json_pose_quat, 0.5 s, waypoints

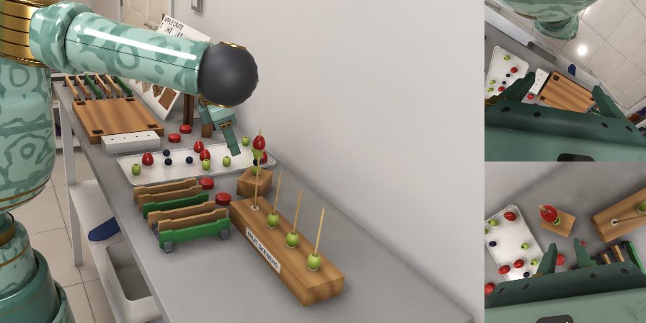R 435 -336 126, 30 -23 -92, -59 -81 1, 33. L 256 138 282, 0 0 -100, 0 100 0, 110. Base. Camera -281 -969 548, 69 58 -43, 67 -74 8
{"right": {"position": [0.435, -0.336, 0.126], "rotation": [0.064, 0.932, -0.305, 0.183], "gripper": 0.033}, "left": {"position": [0.256, 0.138, 0.282], "rotation": [0.000, 0.000, -1.000, -0.001], "gripper": 0.110}, "base": [0.000, 0.000, 0.000]}

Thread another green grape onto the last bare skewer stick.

{"right": {"position": [0.528, -0.234, 0.067], "rotation": [0.073, 0.908, -0.372, 0.179]}, "left": {"position": [0.255, 0.138, 0.282], "rotation": [0.000, 0.000, -1.000, 0.000]}}
